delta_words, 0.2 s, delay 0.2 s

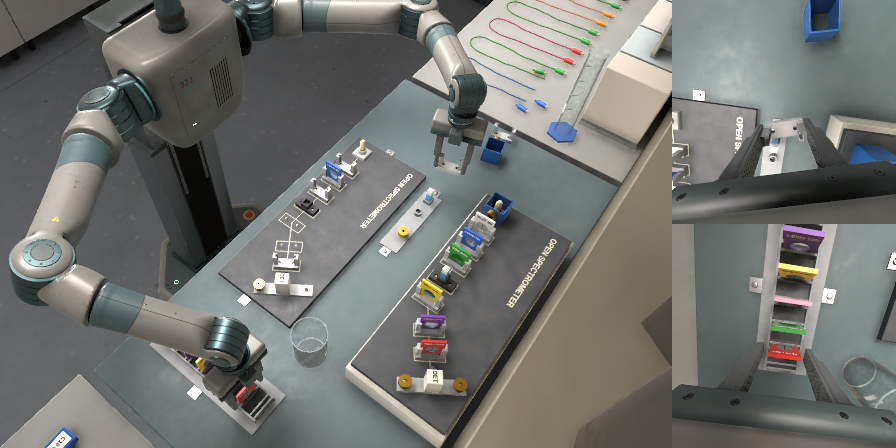R -192 1198 397, 0 100 0, 62 0 78, 67. L 307 1147 986, 1 100 0, 93 -1 -37, 64. Base. Camera 1243, 0 82 57, 100 0 0

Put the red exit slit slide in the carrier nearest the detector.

R right 0 L left 92 near 43 ccw 4 tipleft 1 close 6 B500500500
